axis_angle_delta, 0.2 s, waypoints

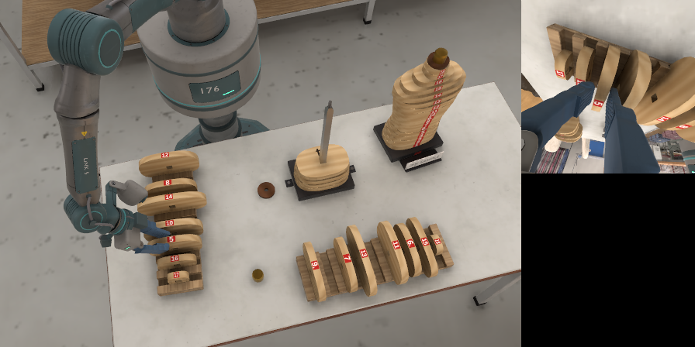R 528 -250 103, 6 50 -86, -99 13 1, 23. Base. Camera 1059 -86 1283, -47 10 -88, 29 96 -5

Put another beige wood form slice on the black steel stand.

position: 0.1 0.3 -1.2; rotation: -0.69 -0.53 -0.48 0.1
base: 0.0 0.0 0.0
